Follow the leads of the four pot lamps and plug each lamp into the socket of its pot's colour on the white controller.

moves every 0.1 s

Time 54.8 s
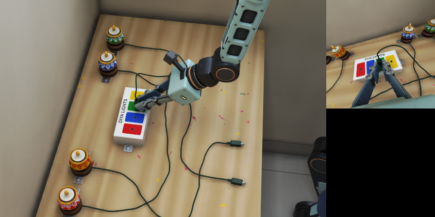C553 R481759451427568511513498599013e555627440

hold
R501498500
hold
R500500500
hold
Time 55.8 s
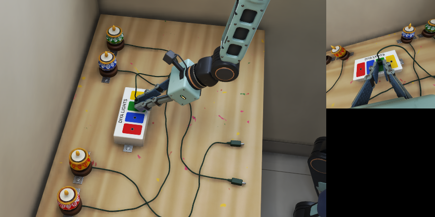C553 R481759451427568511513498599021e555627440

hold
R501500500
R505496499
R510490497
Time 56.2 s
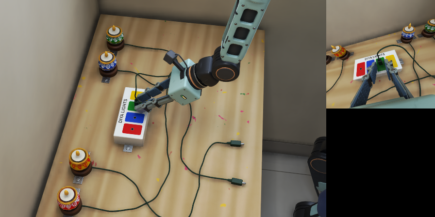C553 R482758451427568511513498599027e555626440

R518485492
R525482486499500498500
R528483483498500492500
R526486482498501486500
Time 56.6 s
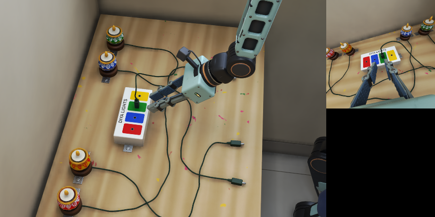C553 R492751446431571510513499599027e560616437

R523489481497501483500
R521491482496501481500
R520493483496501481500
R519494482497501481504
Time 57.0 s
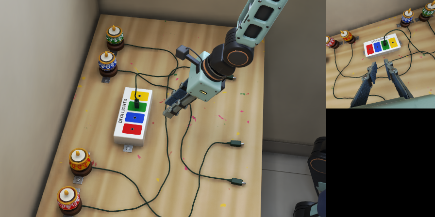C553 R501747438452587507515500599027e568605430

R519494481497501481500
R519494481496501482505
R519496481496501482500
R518497481497501482500
